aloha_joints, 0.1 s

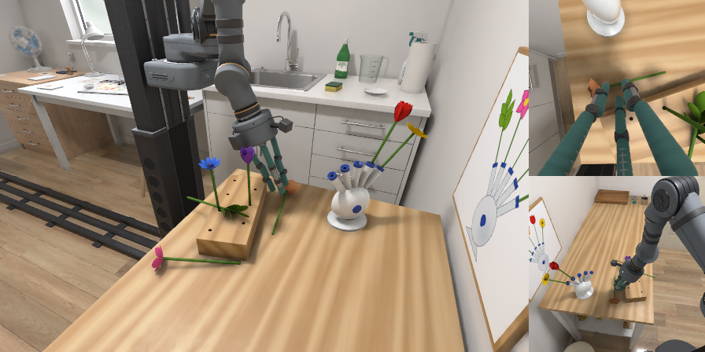R joints 17 31 53 125 112 25 -28, 520 -252 67, 39 5 -92, 54 -82 18, 30. Torso joints 846. Base. Camera 733 -818 464, -35 78 -52, 91 41 0
[0.305, 0.539, 0.917, 2.181, 1.960, 0.438, -0.495, 0.23, 0.846, 0.000, 0.000, 0.000]

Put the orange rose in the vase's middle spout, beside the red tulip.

[0.302, 0.540, 0.923, 2.173, 1.965, 0.436, -0.495, 0.23, 0.846, 0.000, 0.000, 0.000]
